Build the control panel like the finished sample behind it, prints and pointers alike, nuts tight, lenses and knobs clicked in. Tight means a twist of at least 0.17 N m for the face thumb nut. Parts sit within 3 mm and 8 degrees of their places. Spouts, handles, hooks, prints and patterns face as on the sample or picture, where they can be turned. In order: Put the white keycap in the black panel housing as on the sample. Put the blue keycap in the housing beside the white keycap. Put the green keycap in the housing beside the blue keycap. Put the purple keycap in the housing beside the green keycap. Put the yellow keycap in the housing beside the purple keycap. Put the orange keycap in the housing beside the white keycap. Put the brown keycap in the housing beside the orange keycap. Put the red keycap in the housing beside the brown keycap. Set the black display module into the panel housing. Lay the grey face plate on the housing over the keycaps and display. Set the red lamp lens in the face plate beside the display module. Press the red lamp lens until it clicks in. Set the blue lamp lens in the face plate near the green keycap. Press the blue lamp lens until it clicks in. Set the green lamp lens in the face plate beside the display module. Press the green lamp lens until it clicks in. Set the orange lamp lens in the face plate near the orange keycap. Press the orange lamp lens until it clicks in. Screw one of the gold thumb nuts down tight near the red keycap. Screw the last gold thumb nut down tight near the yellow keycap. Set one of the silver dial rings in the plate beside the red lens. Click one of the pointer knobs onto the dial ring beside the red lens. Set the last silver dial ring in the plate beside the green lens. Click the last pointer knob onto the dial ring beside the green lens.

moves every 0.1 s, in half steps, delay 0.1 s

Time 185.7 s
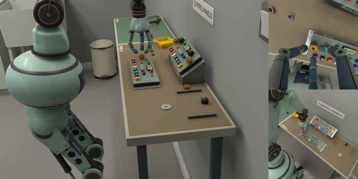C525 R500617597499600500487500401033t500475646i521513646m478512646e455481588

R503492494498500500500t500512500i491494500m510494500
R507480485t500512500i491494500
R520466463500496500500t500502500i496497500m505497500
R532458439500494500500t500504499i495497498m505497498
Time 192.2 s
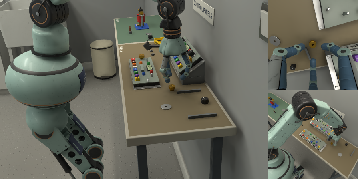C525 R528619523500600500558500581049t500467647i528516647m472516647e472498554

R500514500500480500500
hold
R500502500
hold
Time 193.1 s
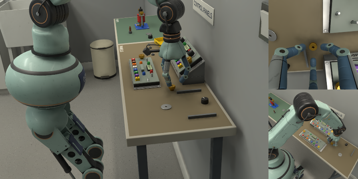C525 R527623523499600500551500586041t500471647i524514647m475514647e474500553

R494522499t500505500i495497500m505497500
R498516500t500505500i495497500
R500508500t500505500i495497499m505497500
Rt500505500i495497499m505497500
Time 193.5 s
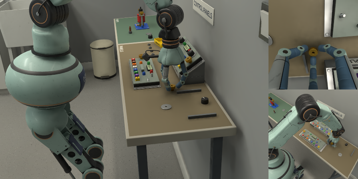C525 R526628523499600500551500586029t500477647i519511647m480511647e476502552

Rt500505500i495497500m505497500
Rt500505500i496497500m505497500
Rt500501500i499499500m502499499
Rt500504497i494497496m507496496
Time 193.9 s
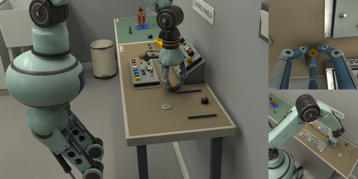C525 R526628523499600500551500586021t500481647i516509647m484509648e476502552

Rt500508495i489494493m512493493
Rt500511495i486492492m515492492
Ri487493493
hold
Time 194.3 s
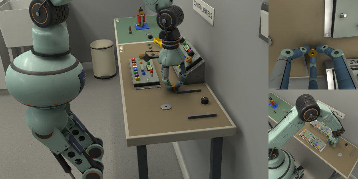C525 R526628523499600500551500586019t500482646i515508646m485509646e476502552

R500494500
R500488500
R500482500
R500478500
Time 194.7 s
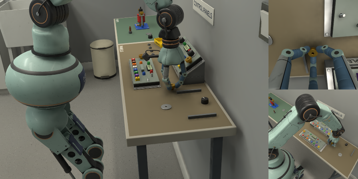C525 R526626523499600500551500586018t500482646i515508646m485509646e475500553

R500480500
R500484500
hold
hold
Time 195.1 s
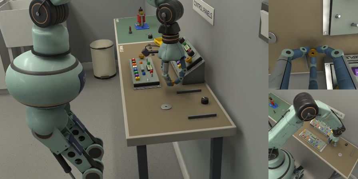C525 R526622523499600500551500586018t500482646i515508646m485509646e473499554

hold
R498490502500496500500
R493480505500488500500
R481468513500470500500
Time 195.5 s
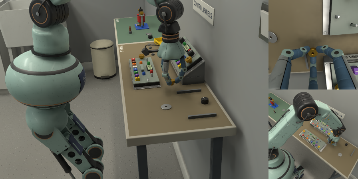C525 R526621523499600500549500587018t500482646i515508646m485509646e472497554

R468464520500452500500
R458474526500434500500
R449490531500420500500m513491493
R446498534500416500500
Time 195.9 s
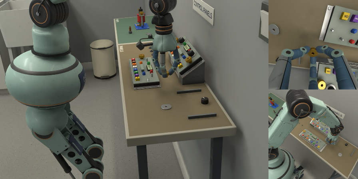C525 R518615528500600500511500599018t500482646i515508646m485509646e465490559

R448500535500418500500
R453502530502428502500
R463506523502442502500
R477512514500462500500
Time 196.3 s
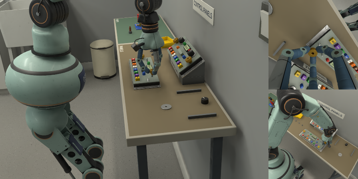C525 R508616534500600500455500589018t500482646i515508646m485508646e460486562

R489514506500482500500
R495508503500494502500
hold
R502500500500500500500
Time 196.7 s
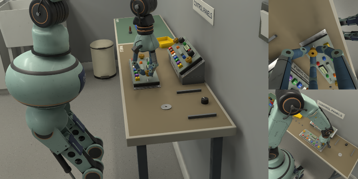C525 R505618536499600500443500582018t500482646i515508646m485508646e460486562

hold
hold
hold
R498504502
R498510502
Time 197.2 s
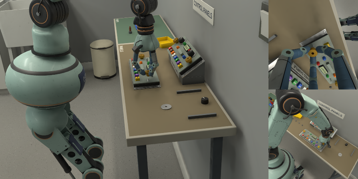C525 R505618536499600500443500582018t500482646i515508646m485508646e460486562

R498512502
R500510500
R500510500
R500510500
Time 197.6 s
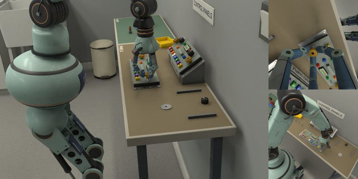C525 R505620536499600500443500582018t500482646i515508646m485508646e462487561

R500510500
R500510500
hold
R500502500
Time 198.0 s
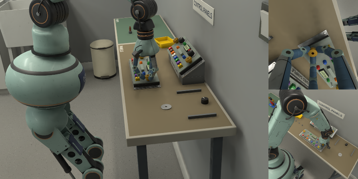C525 R505622536500600500443500582018t500482646i515508646m485508646e463488561

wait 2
R500502500500518500500t500512494i485493492m516491491
R502502500500542500500t500515493i482491490m519489489
R502502500500570500500t500515492i481491489m520488488
R500502500500594500500m519488488
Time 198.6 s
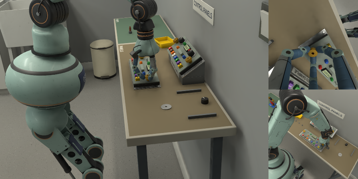C525 R505622536500600500462500593018t500483646i515508646m486509646e463488561

R500502500500602500500
R500502500500604500500
R500502500500604500500
R500502500500604500500
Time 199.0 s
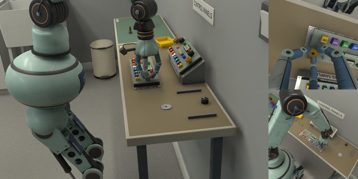C525 R505622536500600500537500593018t500483645i515508646m486509646e463488561

R500502500500604500500
R500500500500606500500
R500500500500604500500
R500502500500606500500
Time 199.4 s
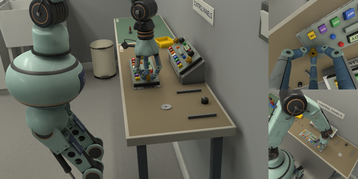C525 R505622536500600500592500540018t500483645i515509646m486509646e463488561

R500502500500606500500t500514493i481490489m518486488
R498500500500606498500
R498500500500604498500
R498502500500604500500
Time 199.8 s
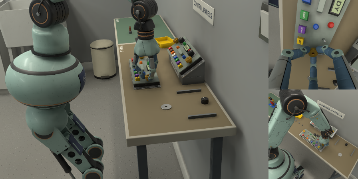C525 R505622536500600500593500463018t500483645i515509646m486509646e463488561

R498500500502604500500
R498500500502606500500
R498502500500606500500
R500500500500604500500
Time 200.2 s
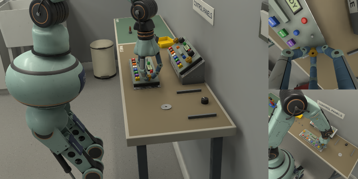C525 R505622536500600500540500408018t500483646i515508646m486509646e463488561

R500500502500606500500
R500500502500604500500
R500500500500604500500
R500500500500604500500
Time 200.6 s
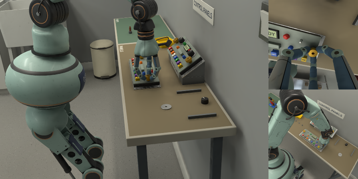C525 R505622536500600500463500407018t500483646i515508646m486509646e463488561

R500500502500604500500
R500500502500606500500
R500500502500606500500
R500500502500606500500
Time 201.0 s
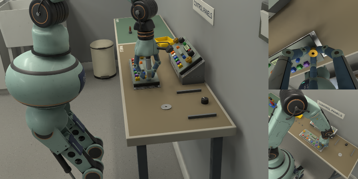C525 R505622536499600500408500460018t500483646i515508646m486509646e463488561

R502500500500606500500
R502500500500596500500
R502500500500560500500
R502500500500524500500
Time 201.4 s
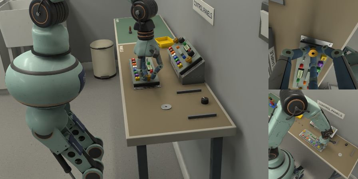C525 R505622536499600500405499531018t500483646i515508646m486509646e463488560

hold
hold
Rt500511495i485492492m514489492
R502500500498496500500t500504499i495497498m505496498
R502500500498488500500t500499500i501500500m499500500
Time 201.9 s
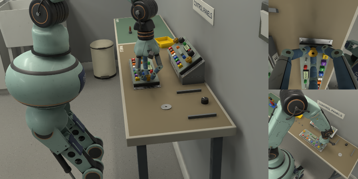C525 R505622536499600500407499536018t500483646i515509646m485509646e463488561

R502500500500478500500t500497500i503502500m497501500
R502502500500450500500t500496500i503502500m497502500
R500502500500422500500
R500500500500402500500i502501500m497502500
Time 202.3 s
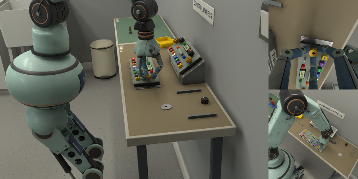C525 R506623536499600500400499508025t500479646i518511646m482510647e463488561

R500498500500392500500t500499500i502501500
R500500500500386500500t500498500
R500500500502390500500
R500500500502388500500m499500500
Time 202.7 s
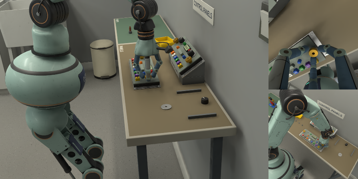C525 R505622536500600500425500434030t500477646i520512646m480512647e463488561

R500500500500388500500i501500500
R500500500500388500500
R500500500500388500500
R500500500500390500500
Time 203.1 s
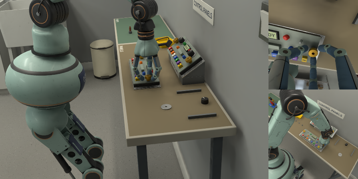C525 R506622536500600500500500400031t500476646i521512646m479512647e463488561

R500500500500388500500
R500500500500388500500
R500500500500390500500
R500500500500388500500
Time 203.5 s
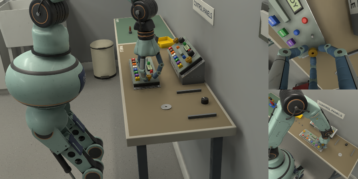C525 R506622536500600500574500433031t500476646i521512646m479512647e463488561

R500500500500388500500
R500500500500388500500
R500500500500386500500
R500500500500388500500
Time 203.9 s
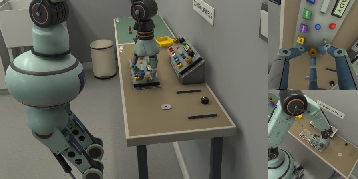C525 R506622536500600500599500511031t500476646i521512646m479512647e463488561

R500500500500390500500
R500500500498388500500
R500500500498388500500
R500500500500386502500
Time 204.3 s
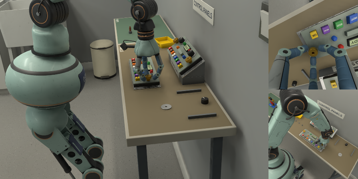C525 R506622536500600500559500581031t500476646i521512646m479512647e463488561

R500500500500388502500
R500500500500390500500
R500500500500388500500
R498500500500388500500
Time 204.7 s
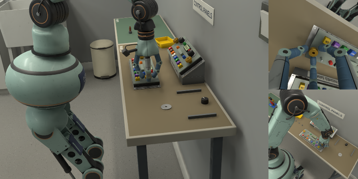C525 R506622536500600500479500598031t500476646i521512646m479512647e463488561

R500500500500394500500
R500500500500434500500
R500500500500476500500
hold
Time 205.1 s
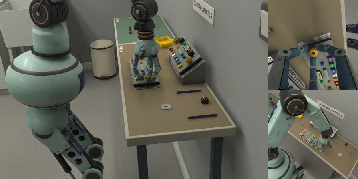C525 R505622536499600500427499568031t500476646i521512646m479512647e463488561

hold
R500502500500502500500t500504500i496498500m505497500
R500502500500504500500
R500500500500510500500t500504500i496498500
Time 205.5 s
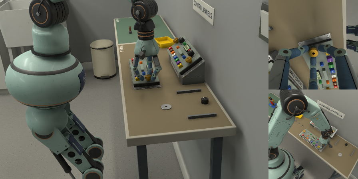C525 R505623536499600500427499569026t500479646i519510647m482510647e463488561

R500500500500520500500t500504501i496498500m505497500
R500500500500540500500t500504501i496498500m505497500
R500500500500562500500t500499500i498499500m501499499
R500500500500582500500t500506497i492496496m508495495
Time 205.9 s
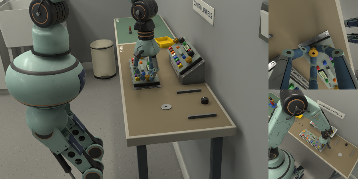C525 R505622536499600500450500587021t500481648i517509647m485510648e463488561

R500500500500598500500t500511494i485493492m515490491
R500500500500604500500t500516492i480491488m519487488
R500500500500606500500i479491488m520487487
R500498500500606500500
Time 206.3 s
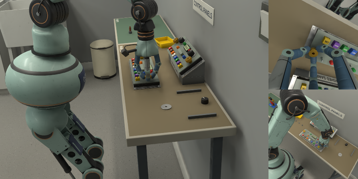C525 R505623536499600500523500597018t500483646i516507646m486509646e463488560

R502498500500608500500i480492489m519487488
R502498500500608500500
R500498500500606500500i479493489
R500498500500606500500
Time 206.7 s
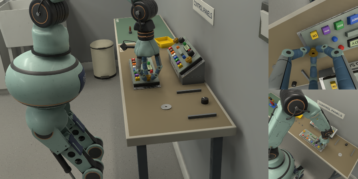C525 R505623536499600500586500551018t500483646i516507646m486509646e463488560

R500498500500606500500
R502498500500606500500
R502498500500606500500i479494489m518486488
R500498500500606500500
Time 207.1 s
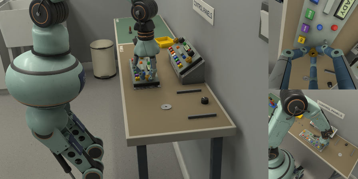C525 R505623536499600500597501475018t500483646i515507646m486509646e463488561

R500498500500608500500
R500498500500606500500
R500498500500606500500
R500498500500606500500
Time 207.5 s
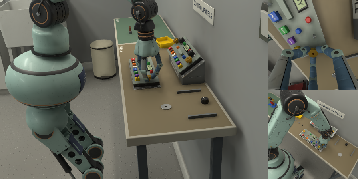C525 R505623536499600500549501413018t500483646i515508646m485508647e463488560

R500498500500604500500
R500498500498604500500
R500498500498606500500
R500498500500606498500
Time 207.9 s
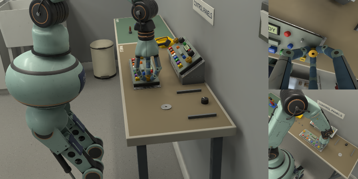C525 R506623536499600500473500404018t500483646i514508646m485508647e464488561

R500498500500606498500
R500498500500606500500
R500498500500606500500
R500498500500606500500
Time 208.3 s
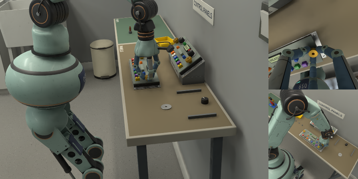C525 R505623536500600500413500451018t500483646i514508646m485508647e463488560

R500498502500606500500
R500498502500606500500
R500498502500598500500
R500498502500564500500
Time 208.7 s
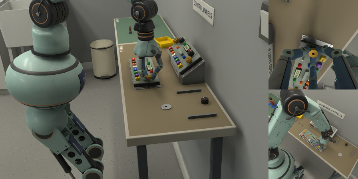C525 R505623536500600500403500526018t500483646i515508646m485508647e463488560

hold
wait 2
Rt500507496i489497495m511493494
R502498502500496500500t500501500i499500500m501500500
R502498502500490500500t500498500i502501500m498501500
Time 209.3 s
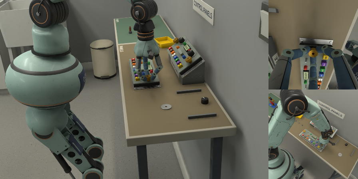C525 R505623536500600500407500536018t500483646i515508646m485509647e463488560

R500500502500478500500t500496500i503502500m496502500
R500500500500450500500t500496499i503502499
R500500500500422500500t500497500m497501500
R500500500500402500500i502501500m497501500
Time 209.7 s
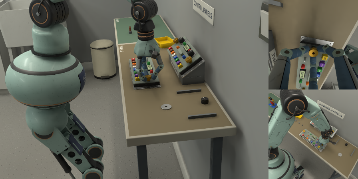C525 R506623536500600500400500509026t500479646i518510646m481511647e463488560

R500500500500392500500t500499501m498501500
R500500500500388500500t500499501i501501501
R500500500500386500500
R500500500500388500500t500499500
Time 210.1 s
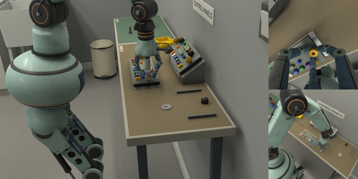C525 R506623536500600500424500435030t500477647i520511646m479511647e463488561

R500500500500388500500
R500500500500390500500
R500500500500388500500
R500500500500388500500
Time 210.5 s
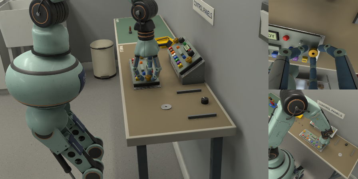C525 R506623536500600500498500400031t500476647i520512647m479512647e463488561

R500500500500388500500
R500500500500388500500
R500500500500386500500
R500500500500388500500
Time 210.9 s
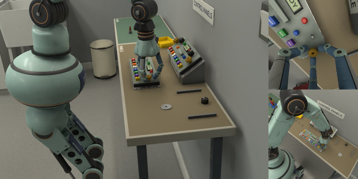C525 R505623536500600500573500432031t500476647i520512647m479512647e463488561

R500500500500388500500
R500500500500388500500
R500500500500388500500
R500500500500388500500
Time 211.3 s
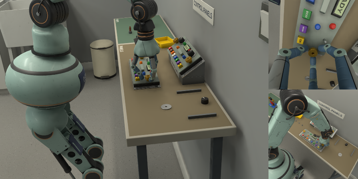C525 R505623536500600500600500510031t500476647i520512647m479512647e463488561

R500500500500388502500
R500500500498388502500
R500500500500388500500
R500500500500388500500
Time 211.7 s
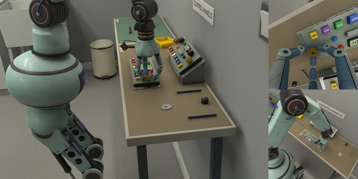C525 R506623536500600500560500580031t500476647i520512647m479512647e463488561

R500500500500388500500
R500500500500388500500
R500500500500386500500
R500500500500388500500
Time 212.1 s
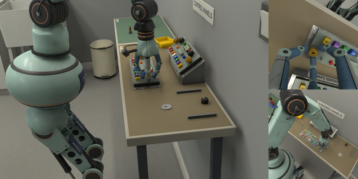C525 R506623536500600500480500598031t500476647i520512647m479512647e463488561

R500500500500396500500
R500500500500434500500
R500500500500476500500
hold
